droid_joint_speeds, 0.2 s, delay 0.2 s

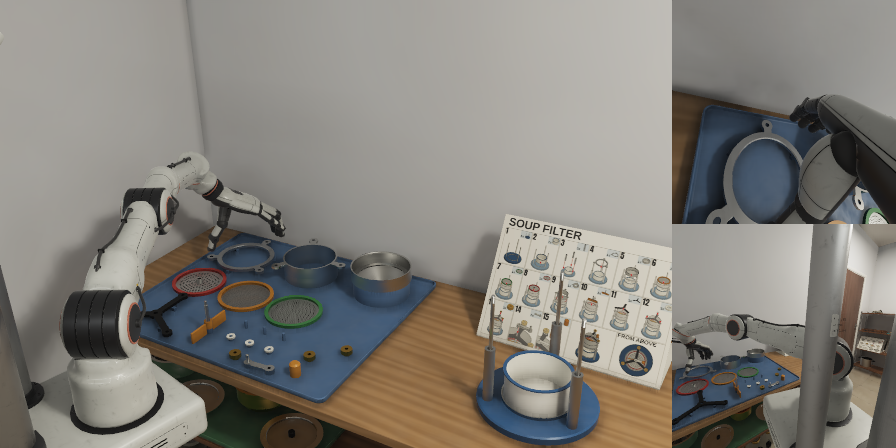R joints -43 74 30 -58 72 55, 750 502 67, 1 -1 -100, 96 -29 2, 136, tips 20 -33 164, 30 166 165, 6 167 166, -17 168 161, -40 164 133. Torso joints 519. Base. Camera -419 -1119 1036, 62 66 -42, 71 -70 -4

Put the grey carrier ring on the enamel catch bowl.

[-0.01, 0.04, 0.05, 0.00, -0.08, 0.09, 0.00, 0.000, 0.000, 0.000, 0.000, 0.000, 0.000, 0.000, 0.000, 0.000, 0.000, 0.000, 0.000, 0.000, 0.000, 0.000, 0.000, 0.000, 0.000, 0.00]
